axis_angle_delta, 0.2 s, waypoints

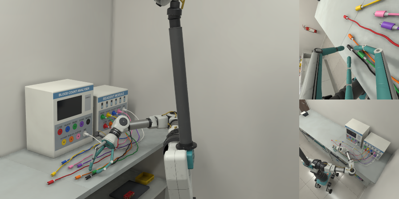R 482 -139 940, 28 74 -61, -21 -57 -79, 38, tips 0 -25 199, 22 13 199, -22 13 200. Base. Camera -2 1280 1660, 15 -96 -23, -98 -17 6

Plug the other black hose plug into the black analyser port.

position: 0.2 0.3 -0.3; rotation: -0.17 0.22 -0.96 0.1; gripper: 3.6; thumb: 0.0 0.3 0.0; index: -0.2 -0.1 0.0; middle: 0.3 -0.2 0.0
base: 0.0 0.0 0.0
